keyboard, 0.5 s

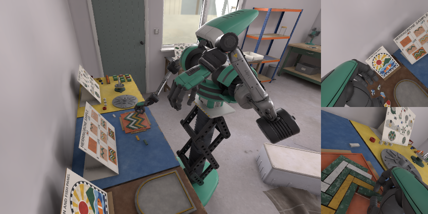R -166 826 1158, -20 98 -6, -87 -15 47, 4, tips 17 33 107, 19 59 108, 7 45 63, -10 42 56, -22 42 51. L 84 287 472, 0 100 0, 97 0 25, 35, tips 15 -22 124, 21 -71 126, 4 -72 125, -12 -73 121, -28 -74 109. Base. Camera 837, 2 55 84, 100 -3 0

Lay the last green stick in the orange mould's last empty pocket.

R> f2 s5 k2 j1 x4 thumb 1 0 1 index 0 0 -1
